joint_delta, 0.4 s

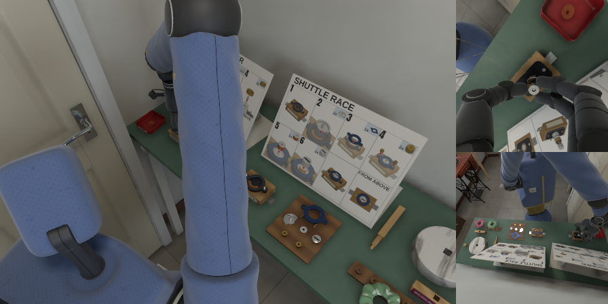R joints 147 -13 -137 101 -19 44 -171, 654 219 69, 0 0 -100, 94 34 0, 12, tips 0 -18 158, 15 16 160, -15 16 160. Torso joints 456. Base. Camera -47 -351 930, 57 32 -76, 42 -90 -6

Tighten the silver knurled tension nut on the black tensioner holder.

R494504510498478499563496t500500500i500493500m500499499 B500500500
